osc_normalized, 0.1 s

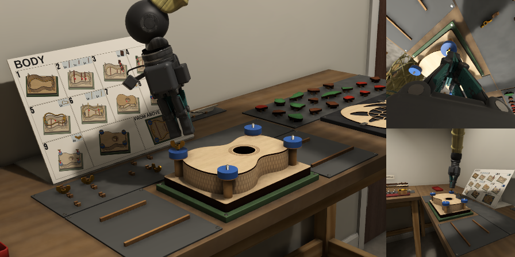R 667 -25 1017, -23 -11 -97, 41 -91 0, 0. Base. Camera -67 938 1437, 56 -76 -33, -82 -58 -4

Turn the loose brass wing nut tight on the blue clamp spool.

[0.001, -0.019, 0.008, -0.044, 0.092, -0.001, 1.00, 0.000, 0.000, 0.000]
